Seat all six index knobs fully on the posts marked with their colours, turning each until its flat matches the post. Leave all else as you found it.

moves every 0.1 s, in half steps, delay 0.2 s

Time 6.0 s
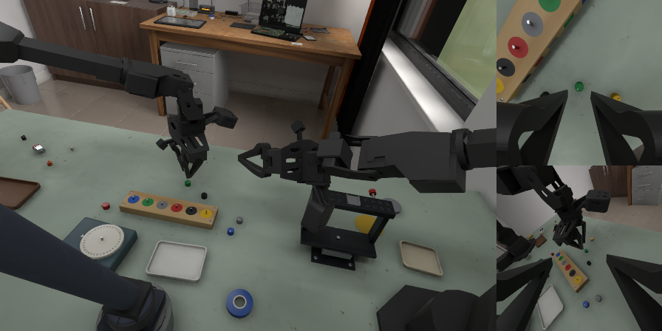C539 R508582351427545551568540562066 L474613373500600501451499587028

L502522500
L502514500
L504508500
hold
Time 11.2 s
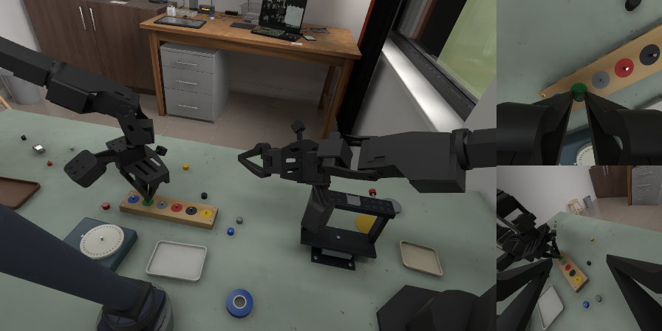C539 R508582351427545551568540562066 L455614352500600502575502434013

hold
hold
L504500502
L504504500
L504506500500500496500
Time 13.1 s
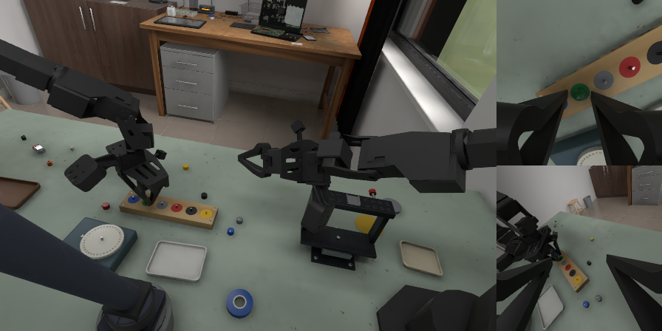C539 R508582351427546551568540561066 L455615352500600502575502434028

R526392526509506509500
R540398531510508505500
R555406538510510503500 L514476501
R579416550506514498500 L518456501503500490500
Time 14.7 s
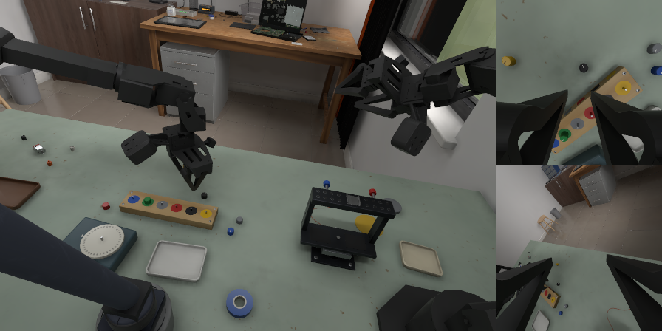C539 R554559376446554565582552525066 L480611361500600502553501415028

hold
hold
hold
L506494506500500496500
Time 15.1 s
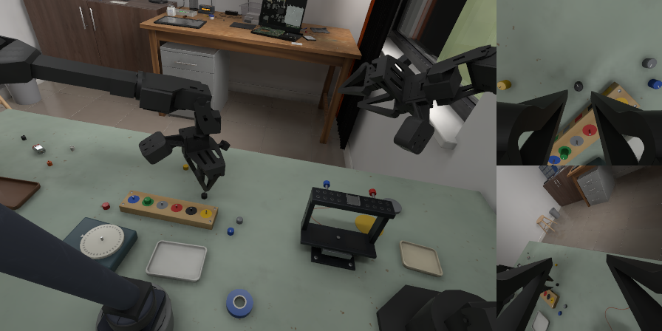C539 R555559377446554564582552524066 L484612362500600502550501413028

L504510504502500498500
L502520504
L500526502
L500522502
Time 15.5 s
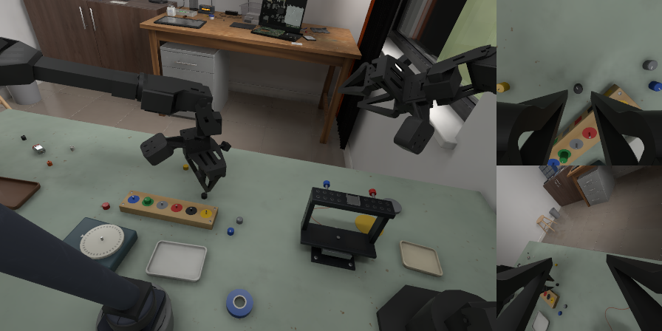C539 R555559377446554564582552524066 L484614362500600502550502413028

L502516502
L504508500500500498500
L504502500
hold
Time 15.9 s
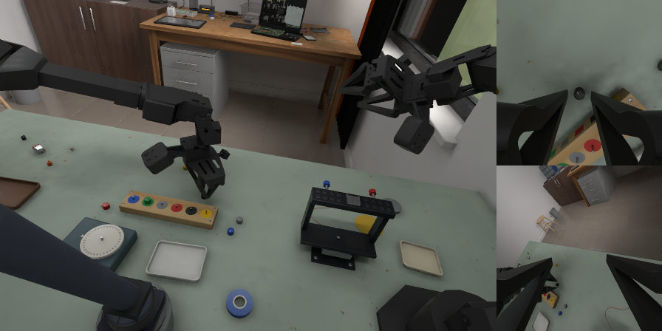C539 R555559377446554564582552524066 L484619362500600502550502413028

hold
hold
L504490500500500498472
hold
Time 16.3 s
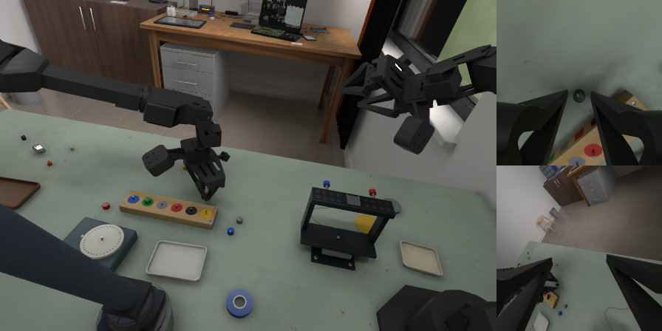C539 R555559377446554564582552524066 L484620362500600502550502413028

hold
hold
hold
hold
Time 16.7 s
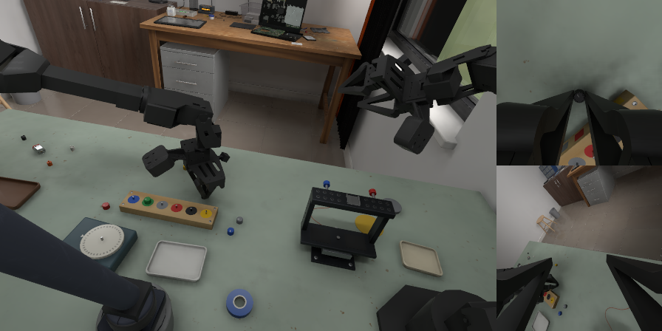C539 R555559377446554564582552524066 L484620362500600502550502413013

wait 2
L512452503503500492500
L518418505503498488500
L520394501503488486500
L520380497503472484500
L511392489501442488500
L503414480501416490500
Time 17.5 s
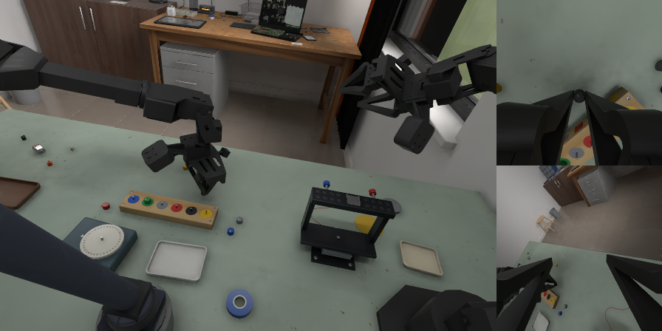C539 R555559377446554565582552524066 L484614363500600502555502416013

L502434474499398490500
L504444472501390488500
L504452472501386488500
L504460474499384488500
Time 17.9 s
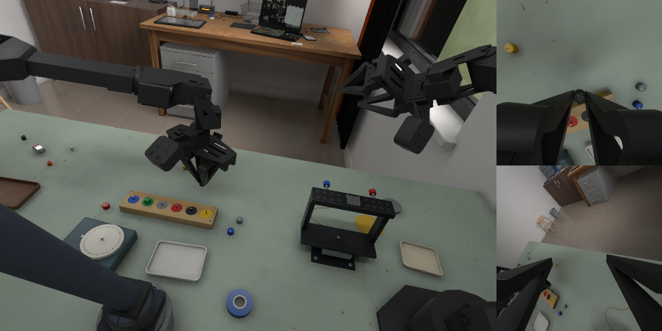C539 R555559377446554565582552524066 L483608360499600502590501457013

L504460476499384488500
L504460476499384488500
L504460476499384490500
L502462476499384490500
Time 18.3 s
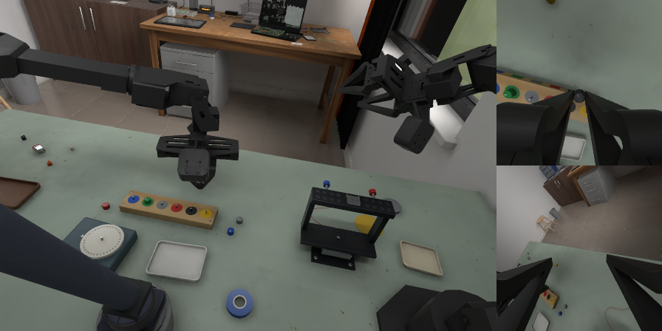C539 R555559377446554565582552524066 L483607357500600502597500524013

L502464476499384490500
L502464478499384490500
L502462478499384488500
L502462478499384488500
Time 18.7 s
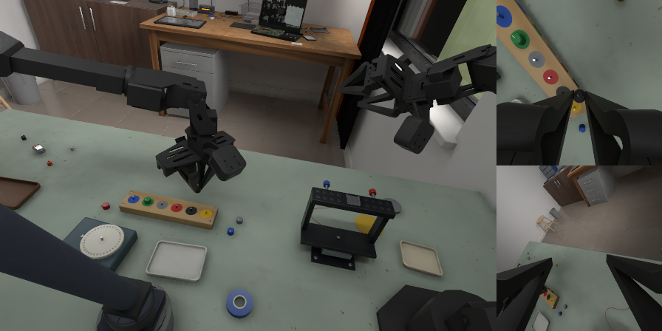C539 R555559377446554565582552524066 L482607354499600502560499580013

L500462476499384488500
L500464476499384490500
L500466478499392490500
L499468480499404490500
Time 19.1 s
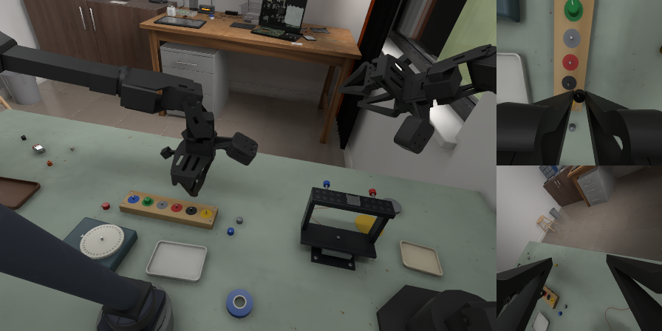C539 R555559377446554565582552524066 L481607351500600502495498600013

L501470484499426490500
L503474486499446490500
L503484490500468494500
L505492492500482496500
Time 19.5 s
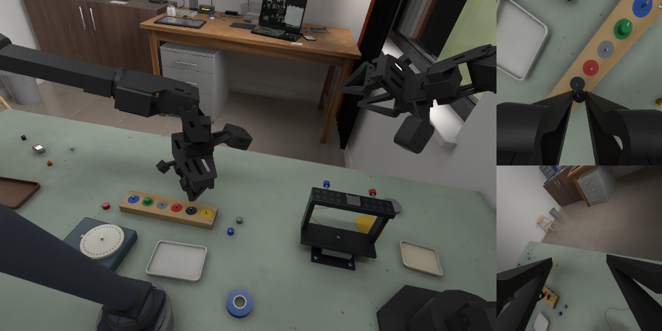C539 R555559377446554565582552524066 L480608349500600501449499586013

L505492492
hold
hold
hold
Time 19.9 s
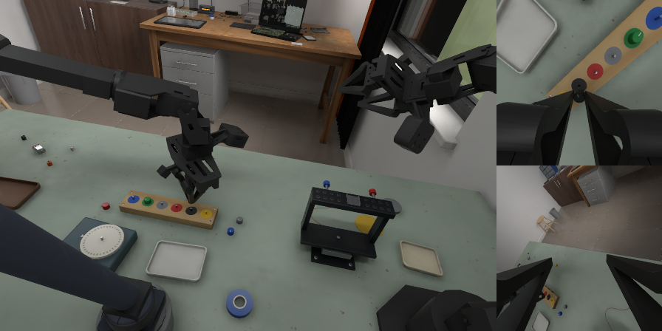C539 R555559377446554565582552524066 L480609349500600501443499582013

L502498496
L502506500500502498500
L502510500
L502512500
L502510498
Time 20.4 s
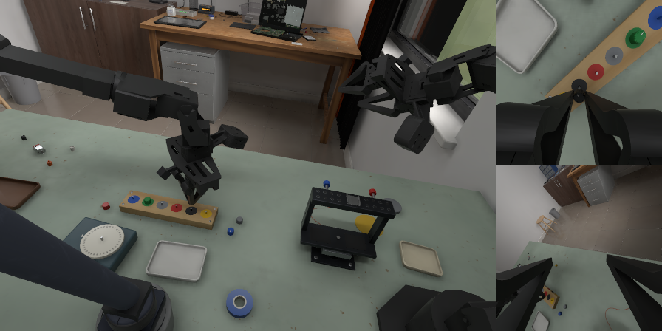C539 R555559377446554565582552524066 L480610349500600501443499582013

L502508498
L502506498
L502504498
L504502500
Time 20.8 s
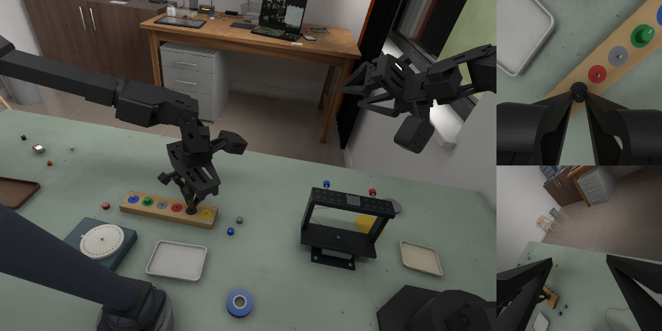C539 R555559377446554565582552524066 L480613348500600501443499582013

hold
hold
hold
L504498500
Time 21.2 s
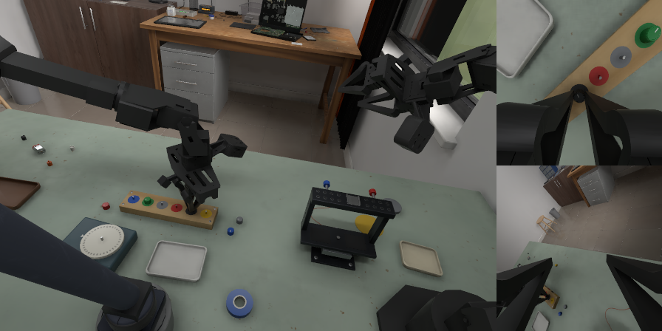C539 R555559377446554565582552524066 L480615348500600501443499582013

L504502500
L504506500
L506506500
hold
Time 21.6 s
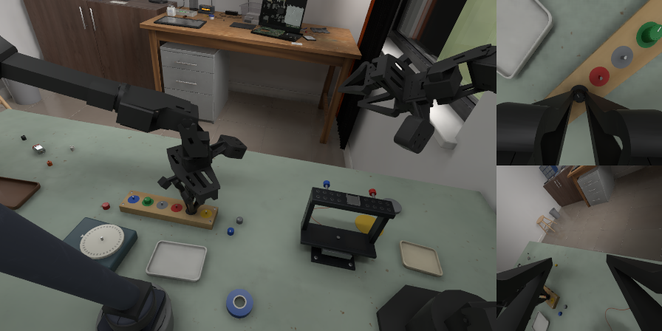C539 R555559377446554565582552524066 L480615348500600501443499582013

hold
L506492500500500496500
L506482498500500496515
L506480498
L506478498
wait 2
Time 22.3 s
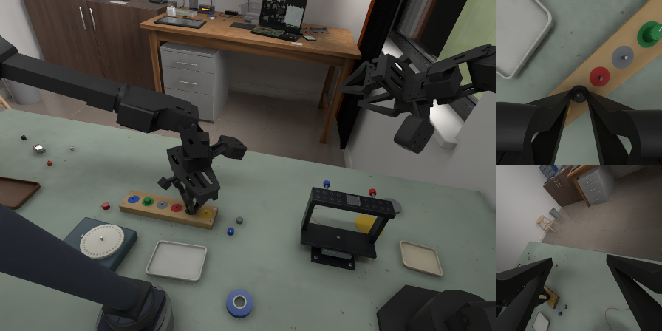C539 R555559377446554565582552524066 L480615348500600501443499582028

hold
L514456501501500490500
L520436499501502488500
L531434494501514488500
L547436483501532488500
L572446469501562484500
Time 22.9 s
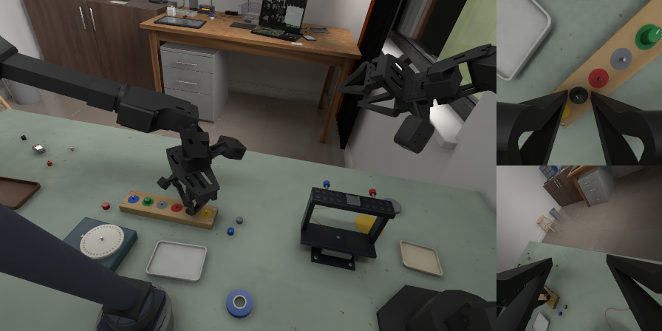C539 R555559377446554565582552524066 L480615348499600501443499582028

L596464451501588482500
L604480444503598482500
L600486443505594482500
L581488456505572484500
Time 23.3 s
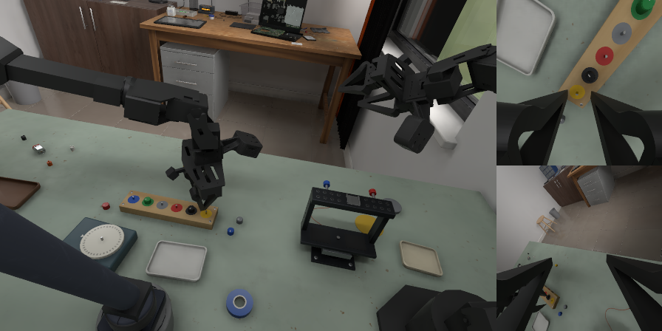C539 R555559377446554565582552524066 L490610345505600500475501597028

L559488468503550486500
L537484483503528490500
hold
L516478495
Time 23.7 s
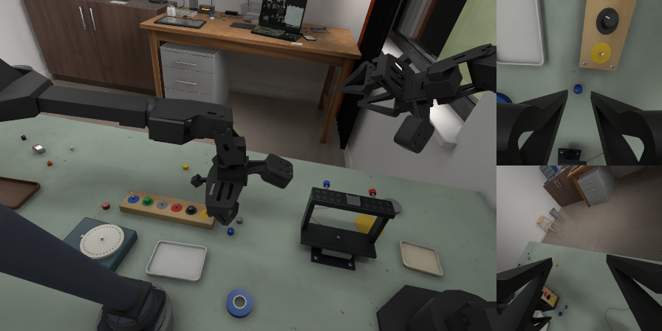C539 R555559377446554565582552524066 L501611338510600499515499599028

hold
L512478495
L508492499500502494500
L504506500500500496500
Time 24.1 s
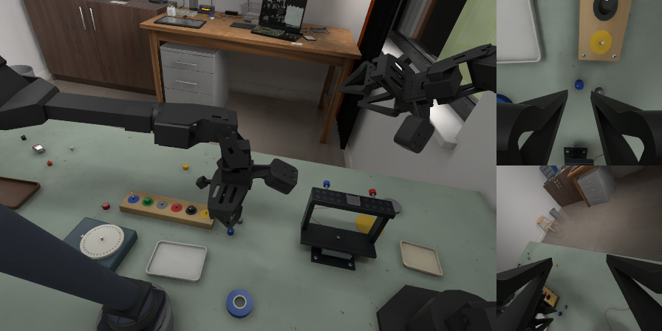C539 R555559377446554565582552524066 L502612338510599500517499598028

L502516500
L502522500
L504518500
L506512500
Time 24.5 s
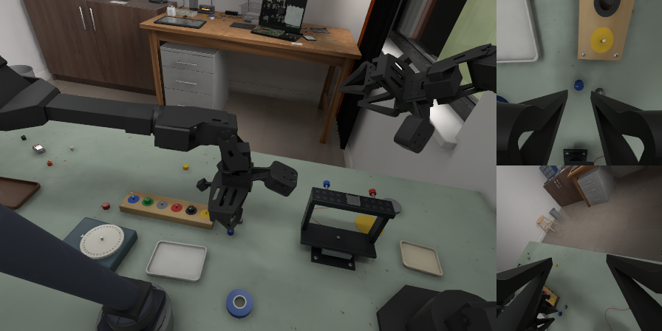C539 R555559377446554565582552524066 L502615338510599500518499598028

L504506500
L504500500
hold
hold
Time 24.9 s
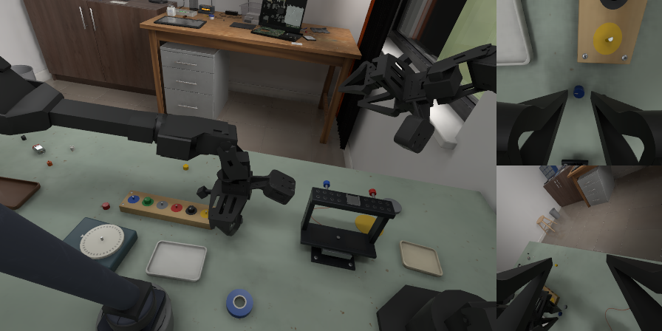C539 R555559377446554565582552524066 L502618338510599500518499598028

hold
L504488500500500498472
hold
hold
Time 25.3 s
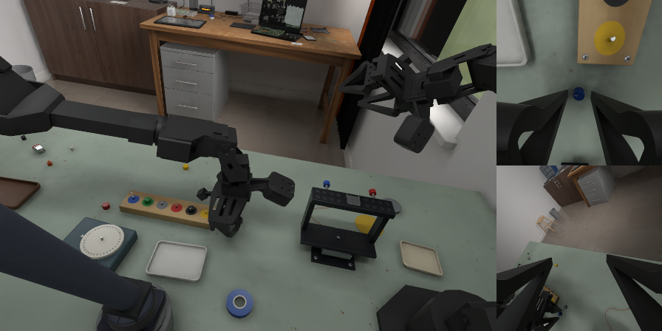C539 R555559377446554565582552524066 L502619338510599500517499598026

hold
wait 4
L512446501501500492500
L514412503501496490500
L504396506499484490500
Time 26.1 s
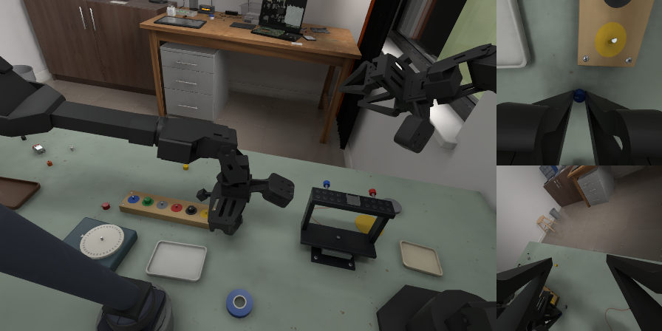C539 R555559377446554565582552524066 L501620338509600500518499598013

L489394513499468492500
L472398520497438492500
L452414529494410496500
L439432534494390498500
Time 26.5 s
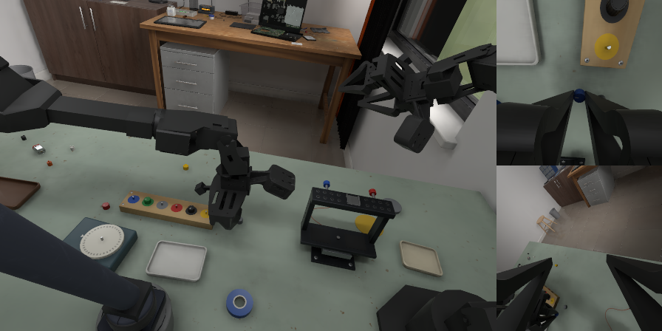C539 R555559377446554565582552524066 L500612338509600500507500600013

L433444537494380498500
L427454537494376498500
L425460535496376498500
L425462535498376498500
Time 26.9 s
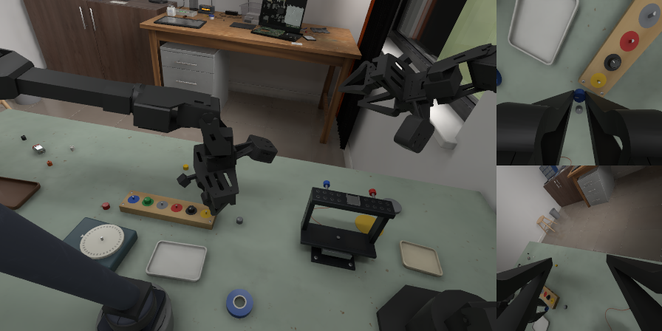C539 R555559377446554565582552524066 L490608342505600501448502585013

L425466533498376496500
L424468530500374496500
L422470530502374496500
L422472530502374496500
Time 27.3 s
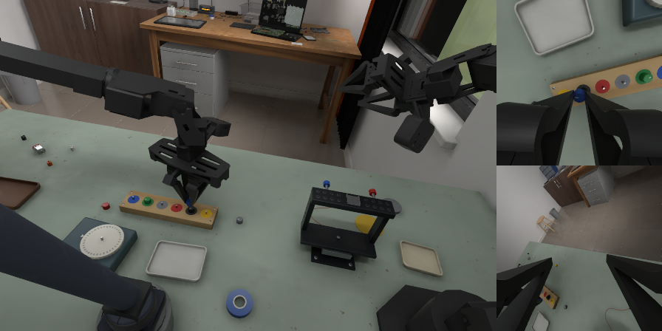C539 R555559377446554565582552524066 L477607347501600502404501530013

L422472530504376496500
L422474530506374496500
L424474528506376496500
L428478527508384497500
